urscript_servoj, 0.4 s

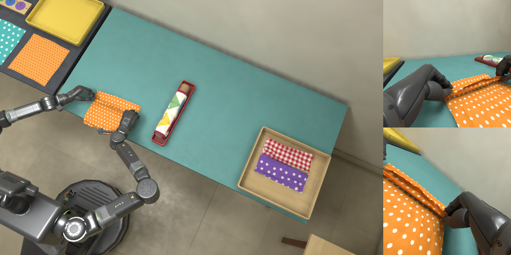R joints 93 38 -99 101 21 -54 83, 644 -111 29, 40 7 -91, 90 14 41, 0, tips 14 39 125, 20 51 126, 4 49 125, -12 47 121, -27 49 109. L joints 70 49 -72 93 51 -14 61, 644 120 44, 27 -69 -67, -91 4 -41, 0, tips 13 -41 124, 21 -50 125, 3 -49 127, -13 -47 122, -28 -49 109. Torso joints 185. Base. Camera 302 -620 1626, 25 11 -96, 43 -90 1
servoj([1.6286, 0.6690, -1.7239, 1.7654, 0.3581, -0.9411, 1.4472]) # right
rq_move(255) # right
set_thumb([0.014, 0.039, 0.125]) # right
set_index([0.020, 0.051, 0.126]) # right
set_middle([0.004, 0.049, 0.125]) # right
set_ring([-0.012, 0.047, 0.121]) # right
set_little([-0.027, 0.049, 0.109]) # right
servoj([1.2241, 0.8468, -1.2635, 1.6149, 0.8964, -0.2370, 1.0665]) # left
rq_move(255) # left
set_thumb([0.013, -0.041, 0.124]) # left
set_index([0.021, -0.050, 0.125]) # left
set_middle([0.003, -0.049, 0.127]) # left
set_ring([-0.013, -0.047, 0.122]) # left
set_little([-0.028, -0.049, 0.109]) # left
set_torso([0.185])
set_base([0.000, 0.000, 0.0000])

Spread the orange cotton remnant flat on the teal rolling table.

servoj([1.6213, 0.6679, -1.7189, 1.7591, 0.3340, -0.9357, 1.4554]) # right
set_thumb([0.016, 0.055, 0.120]) # right
set_index([0.020, 0.042, 0.122]) # right
set_middle([0.004, 0.045, 0.124]) # right
set_little([-0.028, 0.049, 0.109]) # right
servoj([1.2669, 0.8319, -1.3268, 1.5569, 0.9699, -0.1609, 1.0217]) # left
set_thumb([0.016, -0.055, 0.120]) # left
set_index([0.020, -0.041, 0.122]) # left
set_middle([0.004, -0.043, 0.124]) # left
set_base([0.000, 0.000, -0.0001])
